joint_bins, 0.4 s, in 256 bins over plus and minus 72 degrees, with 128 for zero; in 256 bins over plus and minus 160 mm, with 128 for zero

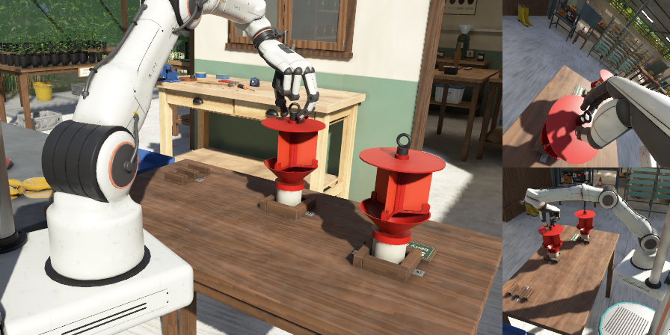R joints -31 40 57 -78 118 69, 694 205 1144, 2 -6 -100, 22 -97 6, 40, tips 21 36 176, 33 98 177, 9 97 177, -14 57 86, -31 57 77. Torso joints 577. Base. Camera -193 -709 1392, 60 74 -31, 78 -62 4

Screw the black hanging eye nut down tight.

130 102 169 149 65 120 83 128 128 128 128 127 128 128 129 128 128 128 130 129 126 130 128 128 128 128
